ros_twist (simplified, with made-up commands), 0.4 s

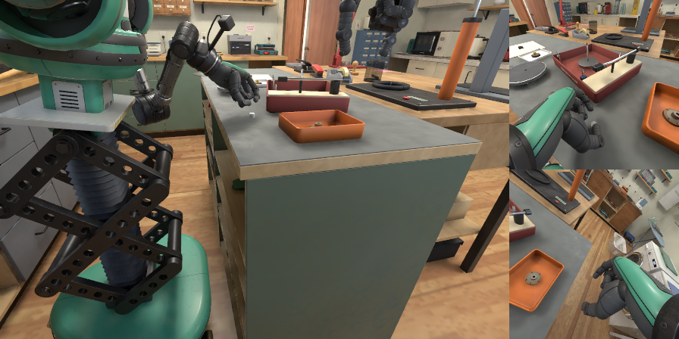R 502 -307 1044, -1 1 -100, 100 -1 -1, 35, tips 15 12 124, 15 81 126, 6 43 74, -10 40 66, -21 39 60. L 393 -31 892, 44 -35 -83, -63 -78 0, 16, tips 17 -25 106, 17 -68 107, 6 -43 74, -10 -41 66, -21 -39 59. Base. Camera 233 -687 1057, 21 86 -47, 97 -24 1

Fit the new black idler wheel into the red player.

right_twist: {linear: {x: 0.000, y: 0.000, z: 0.000}, angular: {x: 0.00, y: 0.00, z: 0.00}}
right_gripper: {position: 0.035}
right_thumb: {thumb_x: 0.000, thumb_y: 0.000, thumb_z: 0.000}
right_index: {index_x: 0.000, index_y: 0.000, index_z: 0.000}
right_middle: {middle_x: 0.000, middle_y: 0.000, middle_z: 0.000}
right_ring: {ring_x: 0.000, ring_y: 0.000, ring_z: 0.000}
right_little: {little_x: 0.000, little_y: 0.000, little_z: 0.000}
left_twist: {linear: {x: 0.043, y: 0.154, z: 0.053}, angular: {x: 0.15, y: 0.14, z: -0.53}}
left_gripper: {position: 0.013}
left_thumb: {thumb_x: 0.001, thumb_y: -0.003, thumb_z: 0.001}
left_index: {index_x: 0.001, index_y: 0.001, index_z: 0.002}
left_middle: {middle_x: 0.000, middle_y: -0.002, middle_z: 0.001}
left_ring: {ring_x: 0.000, ring_y: 0.001, ring_z: 0.001}
left_little: {little_x: 0.000, little_y: 0.001, little_z: 0.003}
cmd_vel: {linear: {x: 0.000, y: 0.000}, angular: {z: 0.000}}
